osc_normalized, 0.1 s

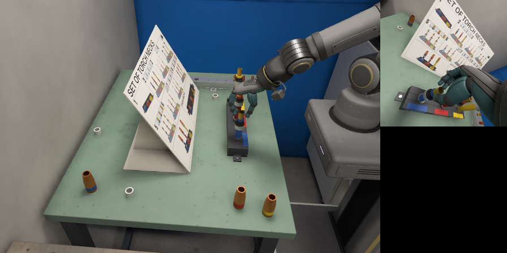R 421 87 138, 0 0 -100, 92 -40 0, 22, tips 13 22 105, 20 56 105, 5 56 105. Base. Camera 515 742 627, 6 -76 -64, -100 -7 0

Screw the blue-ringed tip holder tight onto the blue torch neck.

[0.000, 0.000, 0.000, 0.006, -0.004, 0.169, 0.45, 0.000, 0.000, 0.000, 0.000, 0.000, 0.000, 0.000, 0.000, 0.000, 0.000, 0.000, 0.000]
